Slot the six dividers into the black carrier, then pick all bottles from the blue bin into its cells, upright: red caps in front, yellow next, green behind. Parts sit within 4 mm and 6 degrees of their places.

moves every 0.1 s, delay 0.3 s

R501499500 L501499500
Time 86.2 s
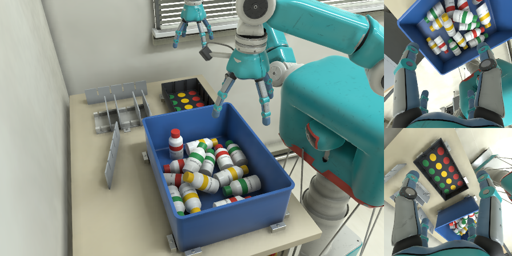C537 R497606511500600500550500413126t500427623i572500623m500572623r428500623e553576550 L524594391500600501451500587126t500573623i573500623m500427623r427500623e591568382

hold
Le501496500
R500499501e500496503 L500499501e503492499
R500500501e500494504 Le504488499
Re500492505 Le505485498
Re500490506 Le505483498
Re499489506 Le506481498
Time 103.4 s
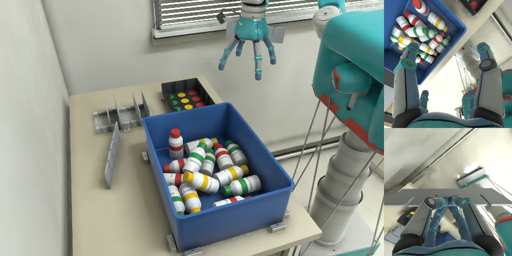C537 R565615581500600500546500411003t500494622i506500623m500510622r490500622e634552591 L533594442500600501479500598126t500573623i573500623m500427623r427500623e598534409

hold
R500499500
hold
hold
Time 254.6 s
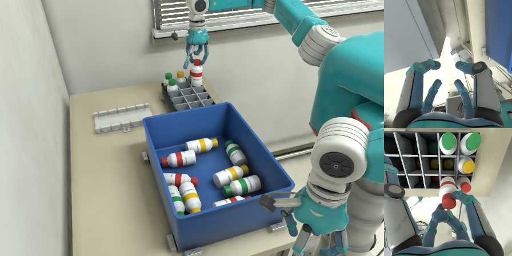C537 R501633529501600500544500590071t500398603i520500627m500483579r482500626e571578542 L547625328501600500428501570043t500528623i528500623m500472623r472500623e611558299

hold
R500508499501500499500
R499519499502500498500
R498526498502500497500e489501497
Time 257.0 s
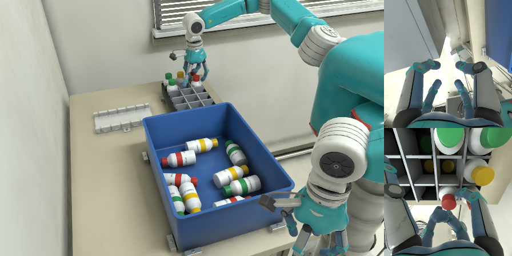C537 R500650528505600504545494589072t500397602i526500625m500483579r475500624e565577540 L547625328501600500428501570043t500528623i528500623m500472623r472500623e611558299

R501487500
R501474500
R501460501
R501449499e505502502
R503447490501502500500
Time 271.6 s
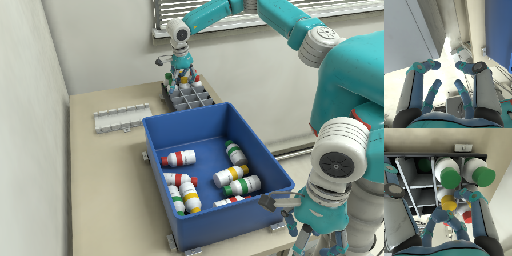C537 R487650524507598517544482588072t500397602i525500623m500483579r475500623e550574532 L547625328501600500428501570043t500528623i528500623m500472623r472500623e611558299

R504447490500495500500
R507454478500490500500
R512472462500484500500
R516489449499478501500
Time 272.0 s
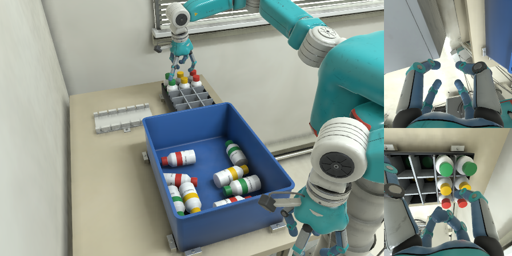C537 R487634523507598517544482588072t500397602i525500623m500483579r475500623e553573534 L547625328501600500428501570043t500528623i528500623m500472623r472500623e611558299

R517498443499476501500
R517499442500476501500
R517499442500476501500
R517499442500475501500
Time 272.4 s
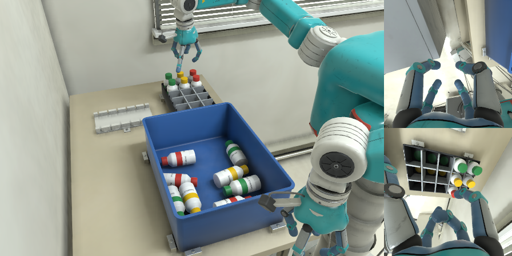C537 R492622508502598517523483596072t500397602i525500623m500483579r475500623e554572534 L547625328501600500428501570043t500528623i528500623m500472623r472500623e611558299

R517499443501475501500e478492481
R517499443502476501500e476487476
R517498442502476502500
R518500443503476501500
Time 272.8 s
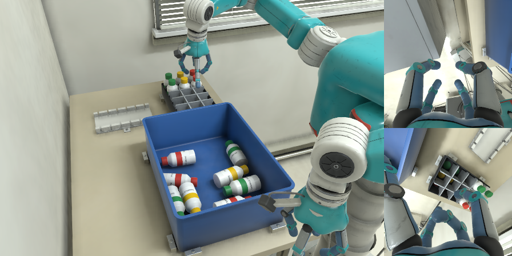C537 R498622483494598517487482598072t500397602i525500623m500483579r475500623e548570530 L547625328501600500428501570043t500528623i528500623m500472623r472500623e611558299

R517500443503475501500
R517499443503476501500
R517498443504476502500e476485450
R517500444504476502500
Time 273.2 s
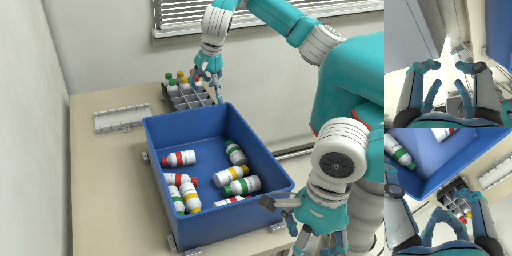C537 R505622457485597517453478586072t500397602i525500623m500483579r475500623e536564517 L547625328501600500428501570043t500528623i528500623m500472623r472500623e611558299

R516509449504479501500
R513521458504483501500
R507534476502490501500
R503543493500496500500
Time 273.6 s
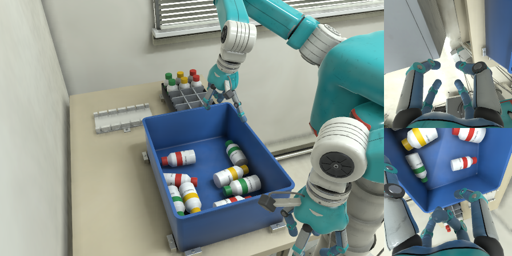C537 R512622432477596516427472562072t500397602i525500623m500483579r475500623e525559495 L547625328501600500428501570043t500528623i528500623m500472623r472500623e611558299

R501542501e491518492
R501535501
R501523500 L501499500
R501513501
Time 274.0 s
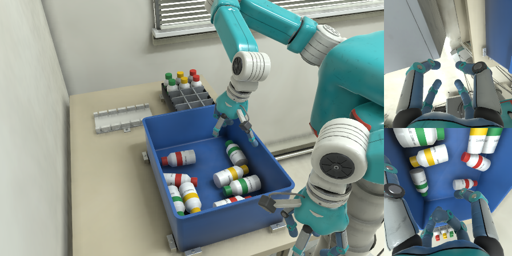C537 R515636421473595516418469548072t500397602i525500623m500483579r475500623e519564481 L547626328501600500428501570043t500528623i528500623m500472623r472500623e611558299

R500505501
hold
R501499500
hold
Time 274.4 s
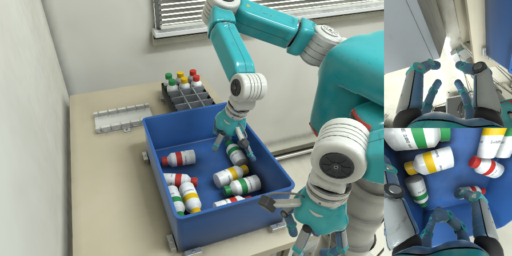C537 R515648421474595516418469547072t500397602i525500623m500483579r475500623e516569478 L547626328501600500428501570043t500528623i528500623m500472623r472500623e611558299

hold
R496506509t500501501
R491514517
R490520520
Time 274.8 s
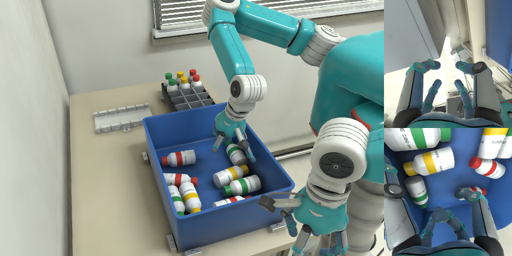C537 R515648421474595516418469547072t500397602i525500623m500483579r475500623e516569478 L547626328501600500428501570043t500528623i528500623m500472623r472500623e611558299

R491522516500501501500
R495521509
R497517502
R494509497
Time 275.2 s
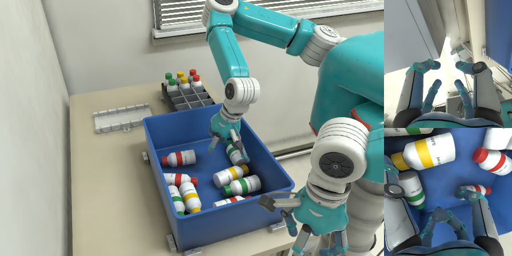C537 R512654426474595516418469548071t500399603i525500623m500483579r475500623e516572483 L547626328501600500428501570043t500528623i528500623m500472623r472500623e611558299

R489502494
R488497493
R489492494500501501500e500495496
R495483496497505500500e503490501
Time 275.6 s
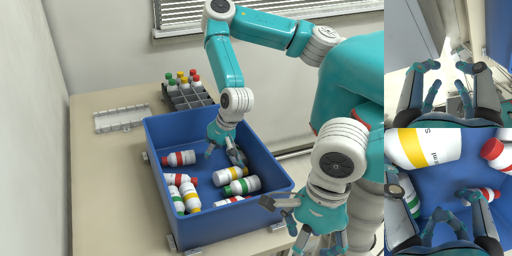C537 R509661428473595516418469548071t500399603i525500623m500483579r475500623e515576483 L547625328501600500428501570043t500528623i528500623m500472623r472500623e611558299

R502477498494512500500
R508483499490521499500
R510492498487528497500
R512498497487532496500
